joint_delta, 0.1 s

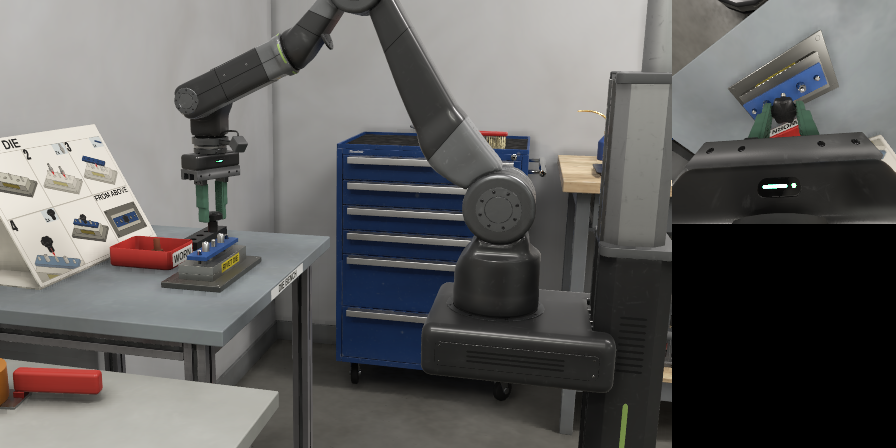R joints -1 41 74 1 65 -156, 611 -58 122, 0 1 -100, 40 91 1, 33. Torso joints 464. Base. Camera 9 1271 428, 25 -94 -22, -97 -26 0

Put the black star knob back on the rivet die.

R502507506497487496490 B500500500
